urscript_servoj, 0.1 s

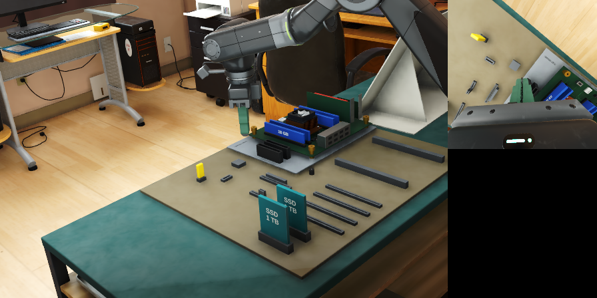R joints -13 57 48 0 74 -27, 729 82 99, 0 0 -100, 63 -78 0, 2. Torso joints 475. Base. Camera -230 970 670, 69 -58 -43, -68 -73 -10
servoj([-0.2186, 1.0017, 0.8416, 0.0011, 1.2976, -0.4641])
rq_move(250)
set_torso([0.475])
set_base([0.000, 0.000, 0.0000])

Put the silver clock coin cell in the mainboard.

servoj([-0.1675, 1.0155, 0.8134, 0.0012, 1.3128, -0.2097])
rq_move(255)
set_base([0.000, 0.000, 0.0002])
